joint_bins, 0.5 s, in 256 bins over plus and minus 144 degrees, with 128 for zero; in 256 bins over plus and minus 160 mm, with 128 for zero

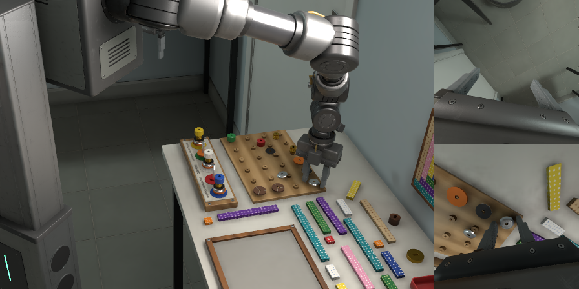R joints 66 48 -120 69 -41 0 -64, 459 -488 28, -1 0 -100, -1 -100 0, 40. L joints 38 -6 -6 64 -3 -103 11, 633 172 170, 0 0 -100, 0 100 0, 110. Torso joints 889. Camera -801 -832 1010, 73 37 -57, 48 -88 3

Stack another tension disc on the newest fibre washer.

128 128 128 128 128 128 128 0 128 128 128 128 128 128 128 255 128
